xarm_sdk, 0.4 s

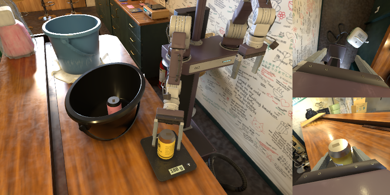R 561 -504 1059, 77 -48 -42, -53 -85 0, 85. L 406 -32 1186, 0 0 -100, 0 -100 0, 110. Camera 1029 -774 1734, -72 29 -63, 37 93 0
right.set_servo_cartesian([561.5, -504.4, 1058.7, -179.6, -65.1, -32.4])
right.set_gripper_position(659)
left.set_servo_cartesian([406.3, -32.2, 1185.9, -179.9, 0.1, 0.0])
left.set_gripper_position(850)

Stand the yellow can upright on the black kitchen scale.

right.set_servo_cartesian([561.1, -503.9, 1058.2, -179.6, -65.1, -32.4])
right.set_gripper_position(850)
left.set_servo_cartesian([406.3, -32.1, 1185.9, -179.9, 0.0, 0.0])
